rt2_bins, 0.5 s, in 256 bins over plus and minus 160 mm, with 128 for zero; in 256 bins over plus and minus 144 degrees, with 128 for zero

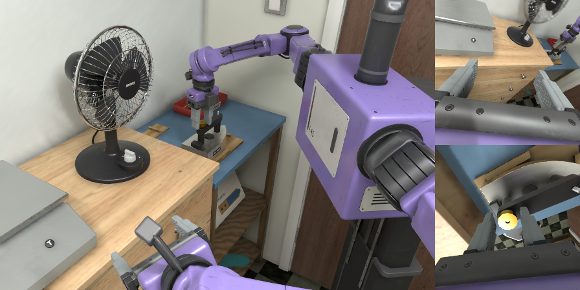R 354 -415 137, 1 0 -100, -81 -59 0, 42. L 511 301 321, 35 -87 -36, -87 -44 22, 94. Base. Camera 495 757 775, -14 -84 -52, -99 13 5

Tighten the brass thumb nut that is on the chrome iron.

0 127 128 128 128 128 128 255 128 128 128 128 128 128 0 128 128 128
